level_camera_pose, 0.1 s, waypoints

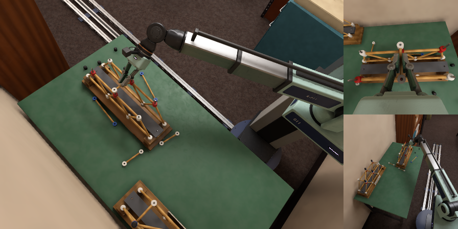R -95 778 453, -53 63 -57, -72 2 70, 7. Base. Camera 1012, 12 92 38, 99 -12 0
R476695363447563443428502570007 B500500500

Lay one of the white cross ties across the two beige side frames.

R476695363447563444428502570000
